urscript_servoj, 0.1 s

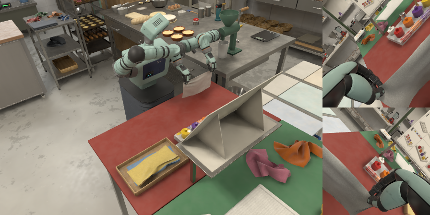R joints 141 37 -89 119 -123 96 -96, 406 52 1006, 0 0 -100, 100 0 0, 0, tips 13 34 104, 18 45 105, 3 46 104. L joints 49 95 -3 142 118 -106 99, 406 268 1005, 0 1 -100, -100 0 0, 0, tips 14 -37 102, 18 -48 104, 3 -45 104. Torso joints 153. Base. Camera 1377 -781 1828, -66 43 -62, 59 80 -7
servoj([2.4536, 0.6445, -1.5549, 2.0734, -2.1388, 1.6839, -1.6807]) # right
rq_move(255) # right
set_thumb([0.013, 0.034, 0.104]) # right
set_index([0.018, 0.045, 0.105]) # right
set_middle([0.003, 0.046, 0.104]) # right
servoj([0.8614, 1.6600, -0.0504, 2.4808, 2.0612, -1.8541, 1.7195]) # left
rq_move(255) # left
set_thumb([0.014, -0.037, 0.102]) # left
set_index([0.018, -0.048, 0.104]) # left
set_middle([0.003, -0.045, 0.104]) # left
set_torso([0.153])
set_base([0.000, 0.000, 0.0000])

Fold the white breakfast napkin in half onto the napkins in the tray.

servoj([2.4341, 0.7296, -1.5762, 2.1175, -2.1493, 1.6626, -1.7131]) # right
set_thumb([0.014, 0.042, 0.101]) # right
set_index([0.018, 0.039, 0.103]) # right
set_middle([0.003, 0.044, 0.103]) # right
servoj([1.1564, 1.5540, -0.3373, 2.4741, 2.0556, -1.9556, 1.8506]) # left
set_thumb([0.014, -0.041, 0.101]) # left
set_index([0.017, -0.044, 0.103]) # left
set_middle([0.003, -0.043, 0.104]) # left
set_base([0.000, 0.000, 0.0002])
